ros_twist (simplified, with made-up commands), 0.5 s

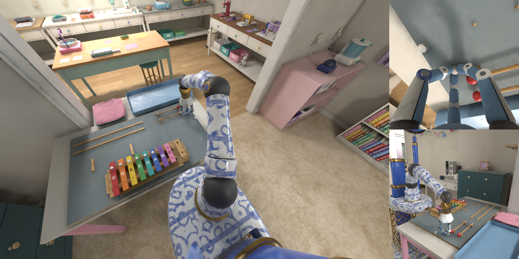R 622 -137 32, 0 0 -100, 77 64 0, 8, tips 0 -12 146, 12 7 146, -10 5 146. Base. Camera 6 117 721, 53 -27 -80, -46 -89 0

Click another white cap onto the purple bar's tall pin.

twist: {linear: {x: -0.016, y: 0.018, z: 0.086}, angular: {x: 0.00, y: 0.00, z: 0.00}}
gripper: {position: 0.000}
thumb: {thumb_x: 0.000, thumb_y: 0.000, thumb_z: 0.000}
index: {index_x: 0.002, index_y: 0.001, index_z: 0.001}
middle: {middle_x: 0.000, middle_y: 0.002, middle_z: 0.002}
cmd_vel: {linear: {x: 0.000, y: 0.000}, angular: {z: 0.000}}
